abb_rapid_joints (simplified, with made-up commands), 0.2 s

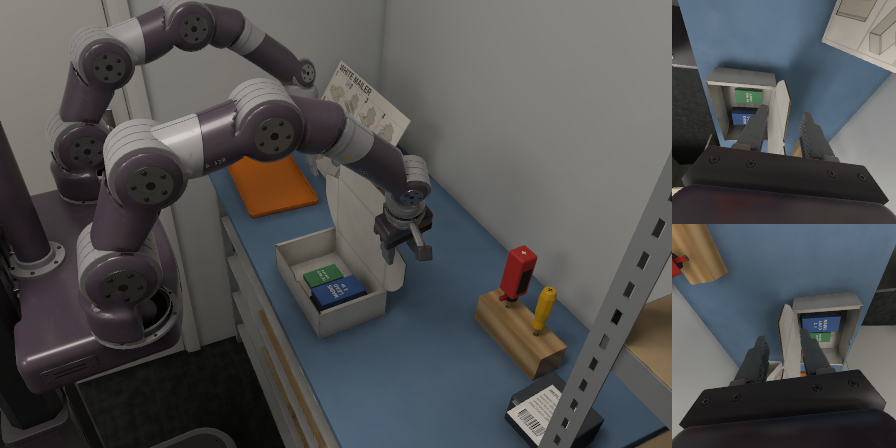R joints 5 23 42 65 24 42 -113, 553 -173 238, 19 26 -95, -98 1 -19, 45. L joints 4 27 37 66 24 43 -113, 558 166 235, 17 -26 -95, 98 -1 18, 46. Torso joints 857. Base. Camera 60 -840 956, 36 69 -63, 89 -46 1
T_ROB_R: MoveAbsJ [5.4,23.4,42.2,64.8,24.2,42.3,-113.4], v10, fine, tool0;
T_ROB_R: g_MoveTo 44.7;
T_ROB_L: MoveAbsJ [4.4,27.2,37.3,66.2,23.8,42.8,-112.9], v10, fine, tool0;
T_ROB_L: g_MoveTo 45.7;
Set_torso [856.9];
Set_base [0.0,0.0,0.0];

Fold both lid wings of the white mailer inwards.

T_ROB_R: MoveAbsJ [5.1,25.5,41.2,63.5,23.5,43.6,-112.1], v50, fine, tool0;
T_ROB_L: MoveAbsJ [4.1,29.3,36.3,64.8,22.8,44.1,-111.5], v50, fine, tool0;
Set_base [0.0,-0.2,0.0];
